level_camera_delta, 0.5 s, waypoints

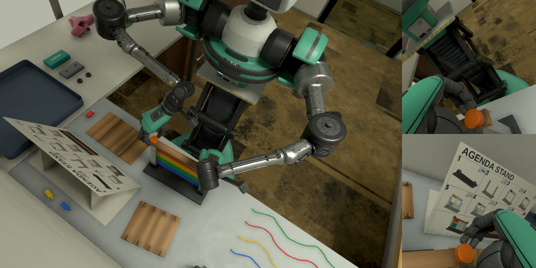R -46 761 437, 0 100 0, -88 0 -48, 25, tips 9 27 124, 25 66 125, 6 68 126, -9 42 56, -22 42 51. L 157 761 326, 0 100 0, -36 0 -93, 26, tips 16 -27 125, 24 -68 126, 6 -67 125, -10 -43 56, -22 -42 51. Base. Camera 990, 13 84 52, 99 -16 0

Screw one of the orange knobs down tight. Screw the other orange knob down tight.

R516436522500460500533t505483500i499518500m500516499r499499506l500498505 L515435522500461500533t499517500i500484500m500483500r500501505l500501504 B500500500
